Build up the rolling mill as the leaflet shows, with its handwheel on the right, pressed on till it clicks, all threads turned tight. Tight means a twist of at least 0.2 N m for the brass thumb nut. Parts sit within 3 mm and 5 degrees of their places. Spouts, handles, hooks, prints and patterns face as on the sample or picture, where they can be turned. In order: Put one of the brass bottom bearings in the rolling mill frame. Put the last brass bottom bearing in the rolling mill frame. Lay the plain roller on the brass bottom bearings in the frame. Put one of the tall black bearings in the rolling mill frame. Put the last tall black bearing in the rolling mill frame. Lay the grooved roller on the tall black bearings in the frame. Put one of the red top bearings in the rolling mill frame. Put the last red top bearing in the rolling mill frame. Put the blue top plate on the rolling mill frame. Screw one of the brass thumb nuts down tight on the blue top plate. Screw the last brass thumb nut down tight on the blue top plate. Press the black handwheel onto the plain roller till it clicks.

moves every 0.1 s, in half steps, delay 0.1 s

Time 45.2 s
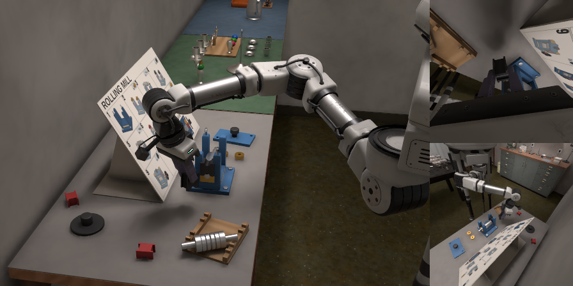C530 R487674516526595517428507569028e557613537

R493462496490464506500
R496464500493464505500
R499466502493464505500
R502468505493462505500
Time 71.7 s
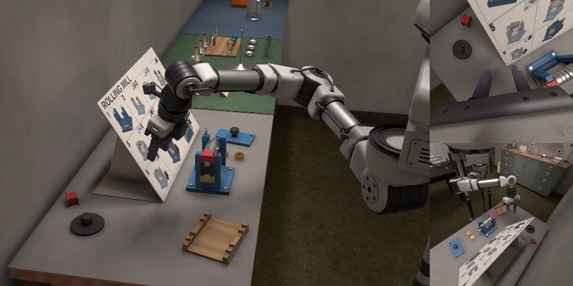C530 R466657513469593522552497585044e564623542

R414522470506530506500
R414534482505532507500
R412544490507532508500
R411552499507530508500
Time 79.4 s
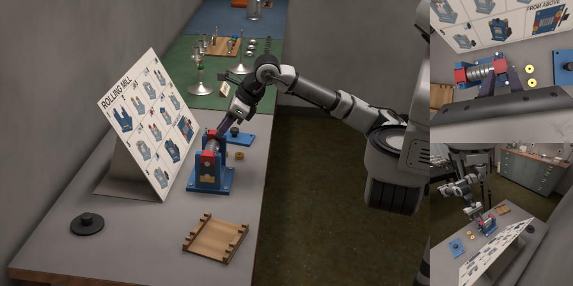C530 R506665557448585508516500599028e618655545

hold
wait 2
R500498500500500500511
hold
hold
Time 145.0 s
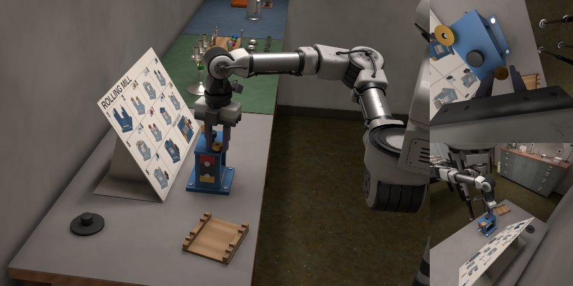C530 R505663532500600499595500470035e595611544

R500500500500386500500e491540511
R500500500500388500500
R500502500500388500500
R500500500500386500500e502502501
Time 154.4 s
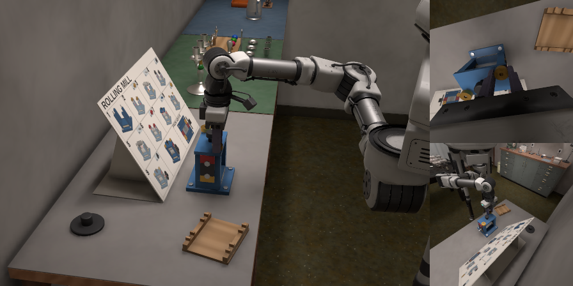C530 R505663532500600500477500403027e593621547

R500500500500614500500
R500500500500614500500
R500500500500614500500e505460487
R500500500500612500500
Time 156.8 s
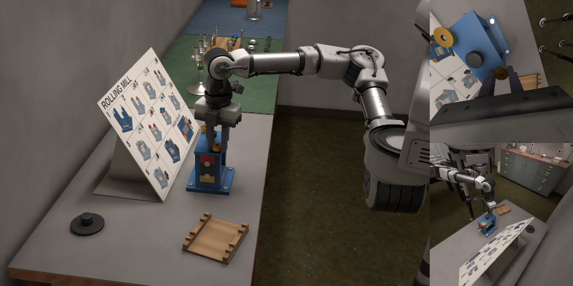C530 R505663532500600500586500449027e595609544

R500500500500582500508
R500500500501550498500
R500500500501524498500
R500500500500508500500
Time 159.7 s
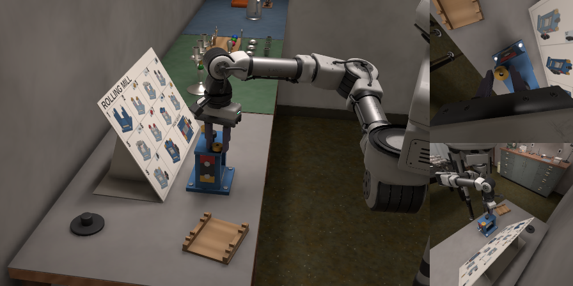C530 R506663532500600499406501533035e593619547

R500500500500386500500e503494499
R500500500500386500500
R500500500500386500500e501494498
R499500502499388502500
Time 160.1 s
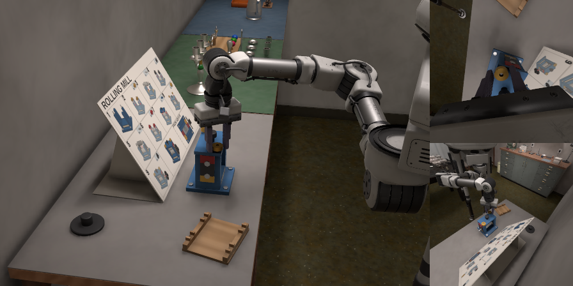C530 R506663532501600499408500461035e593620547

R500498500499388502500e499508502
R500502500500386500500
R500500500500392500465
R500500500500420500500
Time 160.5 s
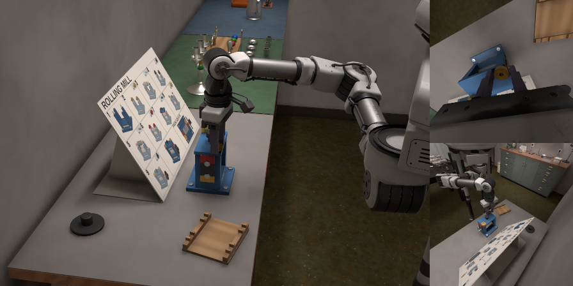C530 R505663532500600500476500403035e593622547

R500500500500460500500
R500500500500524500500
R500500500500582500500
R500500500500608500500
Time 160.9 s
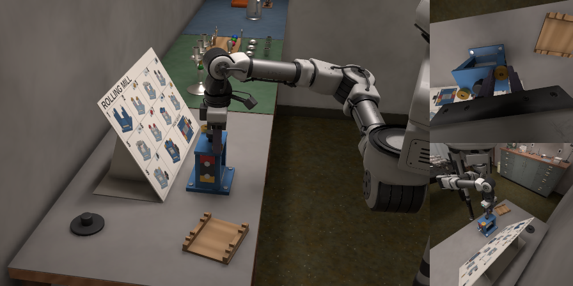C530 R505663532500600499485499401028e592624548

R500500500501612498500
R500500500501614498500
R500500500500614500500
R500500500500614500500
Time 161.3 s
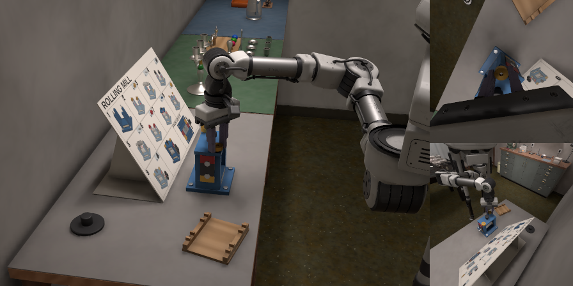C530 R505663532500600499417500444028e593618546

R500500500501614498500e504460489
R498500499501612498500
R498500499501612498500
R498500499501614498500e499494497
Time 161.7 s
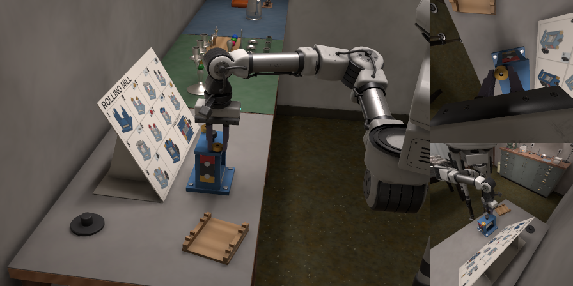C530 R506663532500600499403500524028e594611544

R498500499500614500500
R498500499500612500500e499506502
R498500499500612500500e500500500
R498500499500614500500e498510503
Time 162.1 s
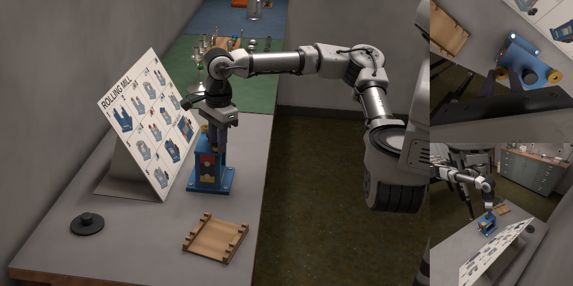C530 R506663532500600499444501583028e595609544

R498500499500614500500
R498500499500614500500e497502501
R498500499500614500500e499504502
R498500499500614500500e498498499
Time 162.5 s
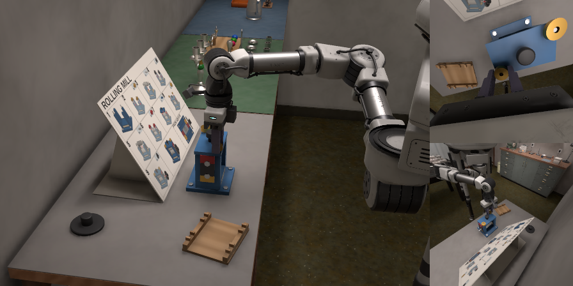C530 R506663532500600499534501594028e595610544

R498500499500612500500e497504501
R498500499500612500500
R498500499500614500500e499504502
R498500499500614500500
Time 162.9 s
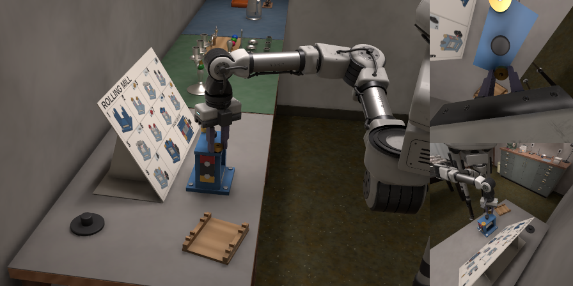C530 R506663532500600499592501539028e595609543

R498500499500614500500e497502501
R500500500500614500500e497504501
R500500500498612499500
R500500500498612499500e497488496
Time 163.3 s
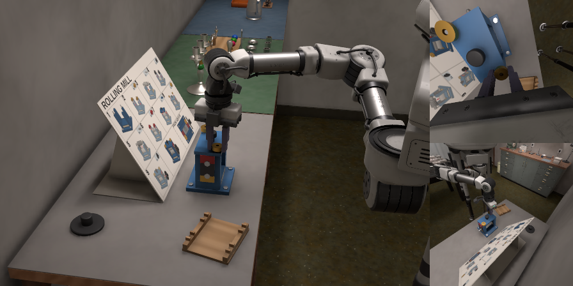C530 R505663532500600500590500457028e595610544

R500500500501608498510e497498501
R500500500501582498508
R500500500500550500500
R500500500500524500500
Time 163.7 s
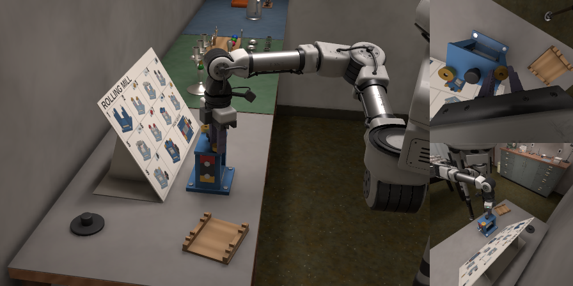C530 R505663532500600500544500410032e595608543

hold
hold
hold
hold
R500500500500454500500
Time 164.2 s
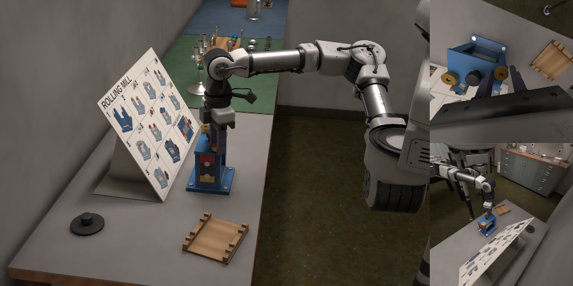C530 R506663532500600500538500407036e595607543

R500500500498408499500
R500500500498388499500e494542515
R500500500499386502500
R500502500499386502500
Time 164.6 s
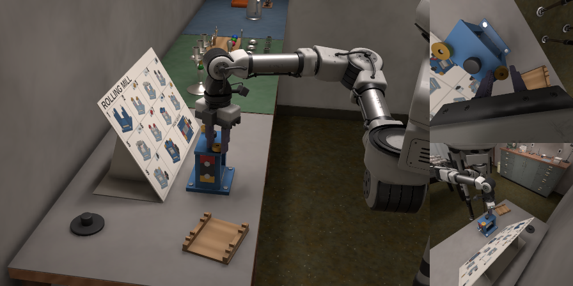C530 R505663532500600499586499448036e594612545

R500500500500388500500
R500500500500388500500
R500500500500386500500
R500502500502386501500e502504501
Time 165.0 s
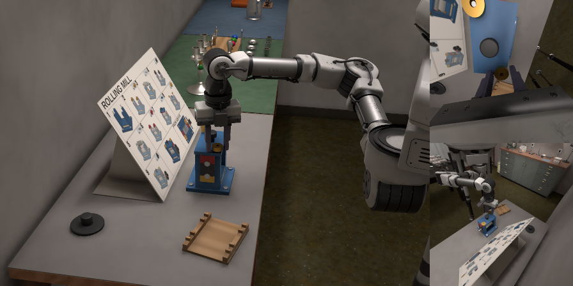C530 R505663532500600499596500529036e593619547

R498502499499386502500
R500500500499388502500e499508502
R500500500500388500500e501494498
R500498500500386500500
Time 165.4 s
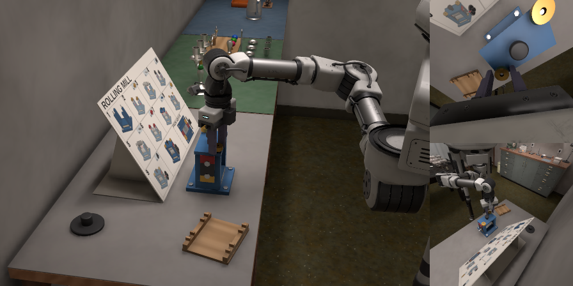C530 R505664532500600499543501590036e593621547

R500498500500386500500e498496499
R500502500499386502500e503494499
R502500501499386502500
R501500498500386500500e502504501
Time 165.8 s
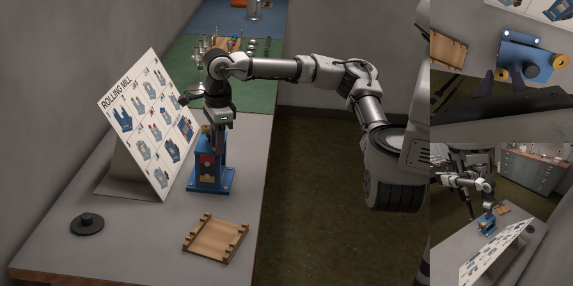C530 R505663532500600499472501596036e593619547

R500500500500388500500e501494498
R500500500500388500500
R500500500500386500500e503496499
R500500500500386500500e501494498
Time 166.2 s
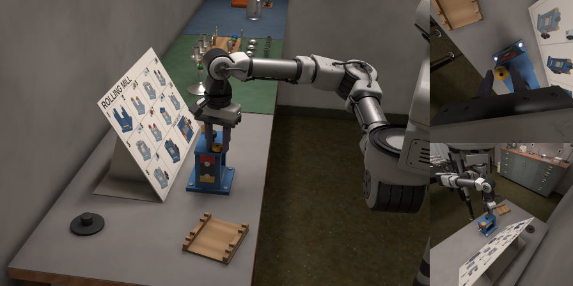C530 R506664532500600499406501534036e593620547

R500500500500386500500
R500500500497386501500e500500500
R499500502500388500500
R500498500500388500500e500500500
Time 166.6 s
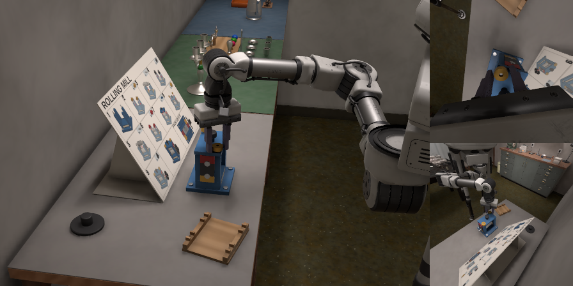C530 R505664532500600499407500462036e593620547

R499502497500386500500e501492498
R500500500500386500500
R500500500500392500464
R499502502499416502500
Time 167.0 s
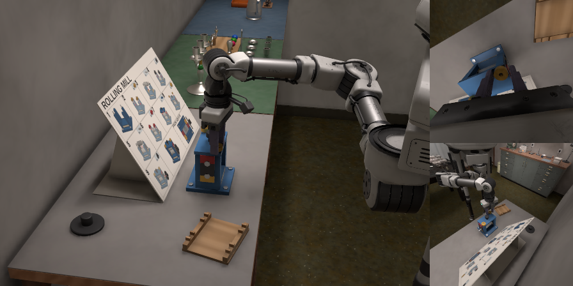C530 R506663532500600500475500403036e593620547

R499500502500454500500
R502500501500520500500
R501500498500580500500e506472494
R500500500500608500500
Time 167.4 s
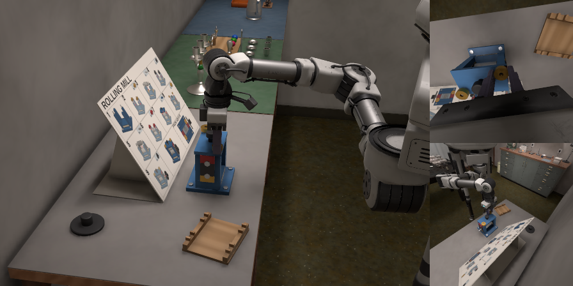C530 R505664532500600499495499400028e592623547

R501500498501614498500
R501500498501614498500
R501500498500614500500
R501498498500614500500
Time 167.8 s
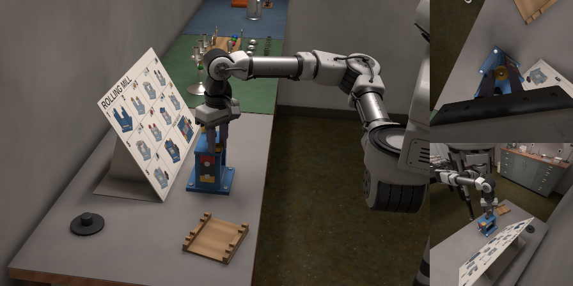C530 R505664532500600499418500443028e594616546

R501498498500612500500e503460486
R499498497500612500500e501484494
R499498497500614500500
R499498497498614499500e497502501
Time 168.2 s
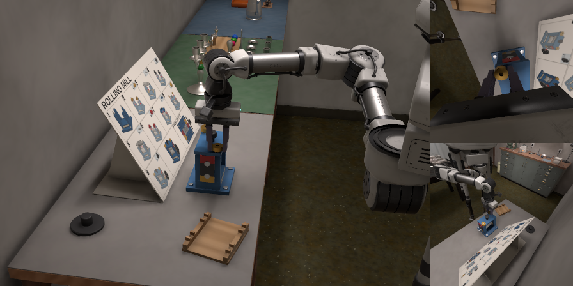C530 R506664532500600499403500522028e595610544

R498498499498614499500e496504503
R498498499500612500500e498498499
R498500499500612500500e497502501
R498500499500614500500
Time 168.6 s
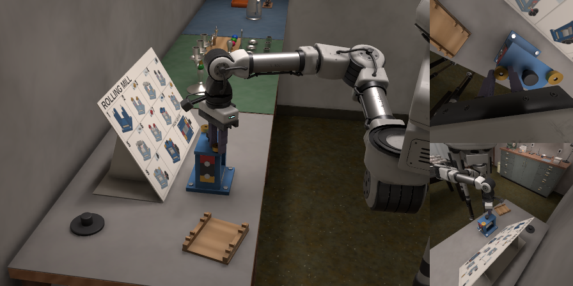C530 R506664532500600499451501587028e595610544

R498500499500614500500e497504501
R498500499500614500500e497504501
R498500499500614500500e497504501
R498500499500612500500e497500501
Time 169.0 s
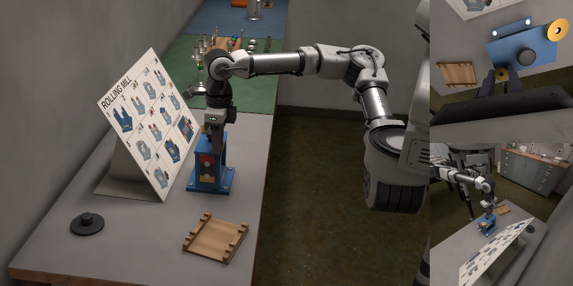C530 R506664532500600499532501595028e595610544

R498500499500612500500e498496499
R497500501500614500500e497502501
R497500501500614500500e497502501
R497500501500614500500e496508503
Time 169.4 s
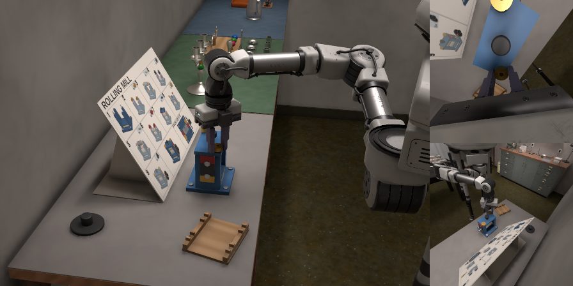C530 R506664532500600499592501540028e595610544

R497500501500614500500
R499500502500614500500e497504501
R499500502500610500500e499504502
R500500500500582500500
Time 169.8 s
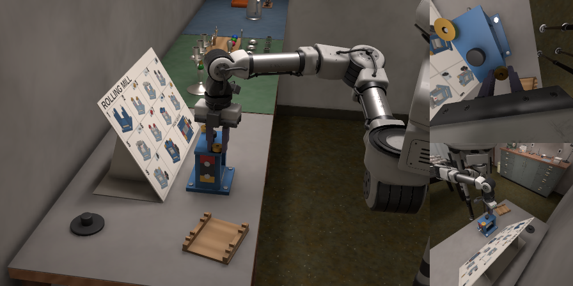C530 R505664532500600499592500460028e595610544

R500500500500552500500
R500498500500526500500
hold
hold
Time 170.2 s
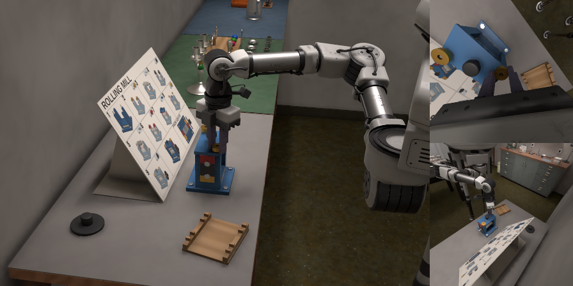C530 R505664532500600499574500432027e595608543

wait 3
R500496500
hold
hold
R500496500500500500510
R500496500500500500508
hold
hold
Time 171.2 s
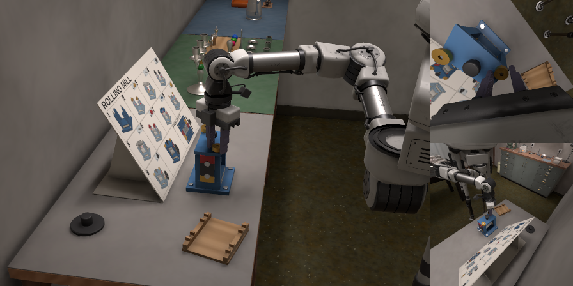C530 R505663532500600499574500432037e595608543

R500502500500476500500
R500502500500432500500
R500500500500398500500
R500500500500388500500e495540513
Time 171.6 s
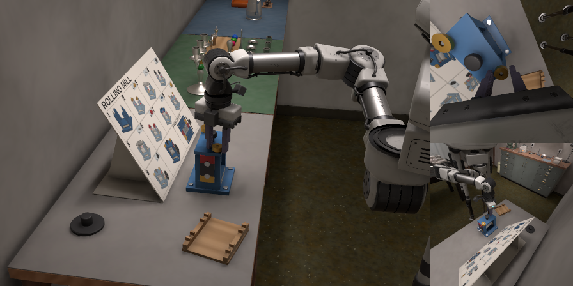C530 R505663532500600499591500459035e595610544

R500502500500388500500
R500502500500388500500
R500500500500386500500
R500500500500386500500e497518505
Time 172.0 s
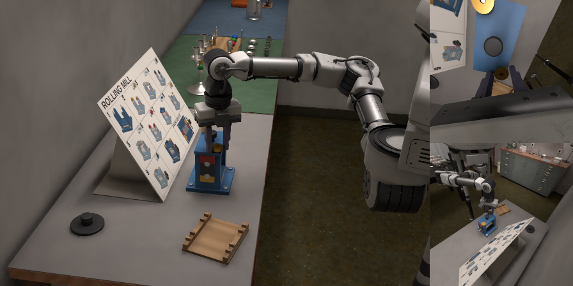C530 R505664532500600499592500540035e594618546

R500500500500386500500e502502501
R500500500499386502500
R500500500499388502500e497506501
R500500500500388500500e501494498
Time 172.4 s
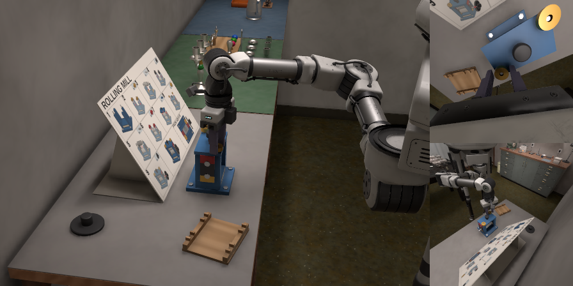C530 R505663532500600499532501595035e593620547

R500498500500386500500
R500498500500386500500e501492498
R500500500500386500500e503494499
R500500500500386500500
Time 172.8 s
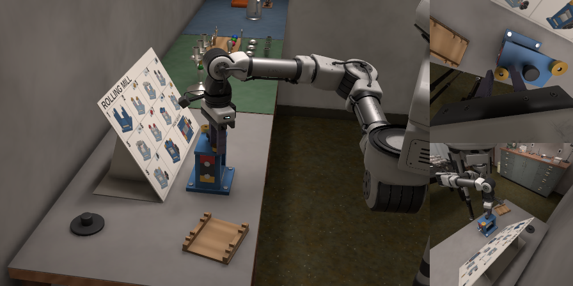C530 R505663532500600499460501592035e593620547

R500502500499386502500e500502500
R500500500499388502500e501494498
R503498499500388500500
R500500500500386500500e498496499
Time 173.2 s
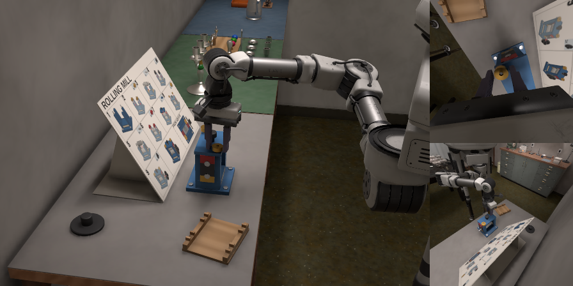C530 R505663532500600499405500533035e593620547

R499500502500386500500
R500498500500386500500e497504501
R501500498500386500500e501494498
R500500500500388500500
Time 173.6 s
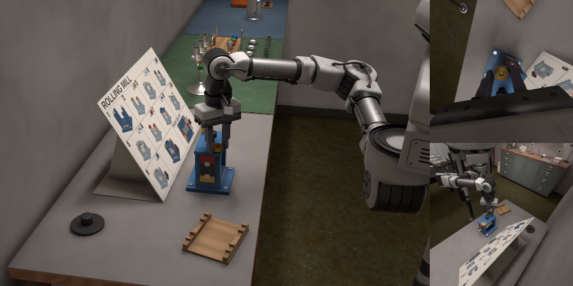C530 R506663532500600499413500452035e593621547

R500500500500388500500e498514503
R500502500499386502500
R500500500500402500465
R500500500500434500500
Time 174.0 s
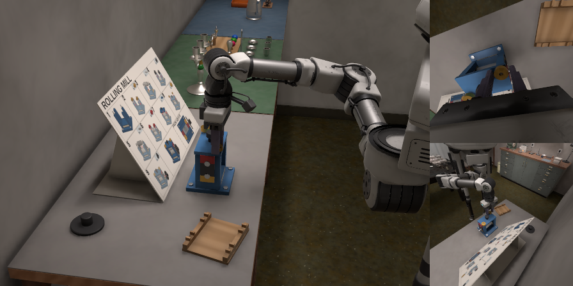C530 R506663532500600499486499401035e593623547

R499500502500490500500
R500500500500556500500
R500500500500598500500
R500500500500612500500
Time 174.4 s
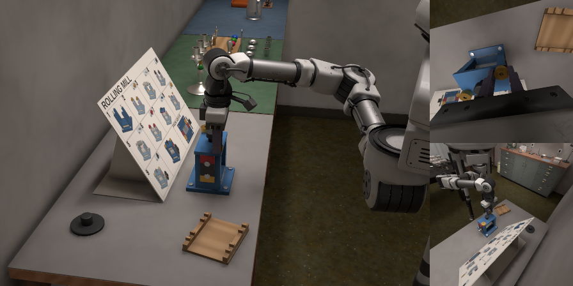C530 R505663532500600500477500403028e592624548

R500500500498614499500
R500500500498614499500e506460490
R500500500501616498500
R500500500501616498500
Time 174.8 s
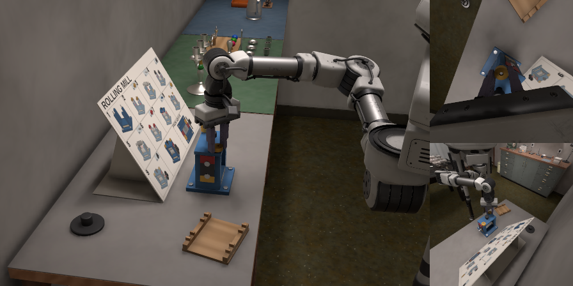C530 R505663532500600499413500450029e593617546

R500498500500616500500
R500498500500616500500
R498498499501616498500e500486496
R498500499501616498500e501494498
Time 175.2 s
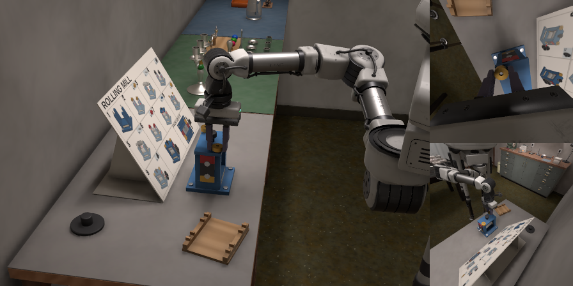C530 R506663532500600499402501521029e595610544

R500500500500616500500e501508503
R500500500500616500500e502504501
R500500500500614500500e500500500
R500500500501616498500e500498500
